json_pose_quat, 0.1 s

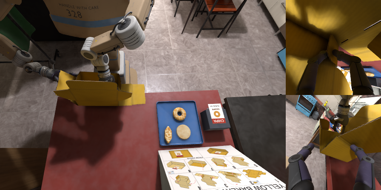R 324 -138 91, 28 95 -12, 77 -15 62, 100, tips 0 -61 146, 0 56 147. L 433 80 60, 57 14 -81, -59 75 -28, 0, tips 0 4 143, 0 -8 146. Base. Camera 713 211 800, -37 6 -93, 5 100 5
{"right": {"position": [0.324, -0.138, 0.091], "rotation": [0.201, -0.419, -0.620, -0.632], "gripper": 0.100, "thumb": [0.000, -0.061, 0.146], "index": [0.000, 0.056, 0.147]}, "left": {"position": [0.433, 0.080, 0.060], "rotation": [0.303, -0.348, 0.886, -0.041], "gripper": 0.000, "thumb": [0.000, 0.004, 0.143], "index": [0.000, -0.008, 0.146]}, "base": [0.000, 0.000, 0.000]}

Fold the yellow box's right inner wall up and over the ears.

{"right": {"position": [0.322, -0.135, 0.092], "rotation": [0.199, -0.421, -0.618, -0.633], "gripper": 0.107, "index": [0.000, 0.062, 0.147]}, "left": {"position": [0.432, 0.073, 0.050], "rotation": [0.300, -0.383, 0.873, -0.029], "thumb": [0.000, -0.015, 0.132], "index": [0.000, 0.027, 0.123]}}
